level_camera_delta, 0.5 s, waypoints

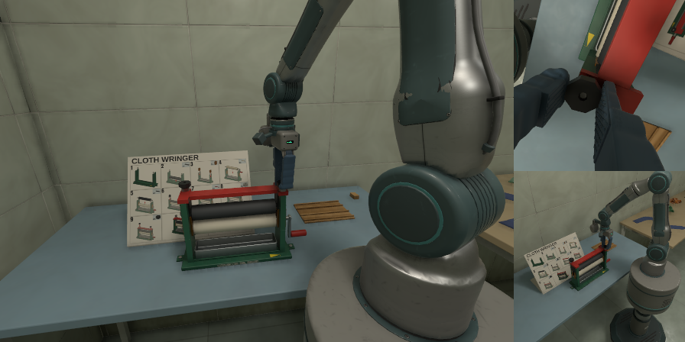R 63 249 626, 0 100 -1, -24 0 97, 30. Base. Camera 481, -1 33 95, 100 2 0

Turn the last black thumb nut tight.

R511500499500588499492 B500500500
